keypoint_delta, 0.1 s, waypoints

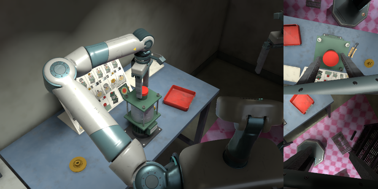R 548 669 854, 0 100 1, 99 0 14, 128. L 4 791 856, 0 100 1, -37 1 -93, 68. Base. Camera 1088, 0 69 72, 100 0 0

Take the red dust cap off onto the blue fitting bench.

R500500501500499498500499498 L500500500500500500501500499 B500500500
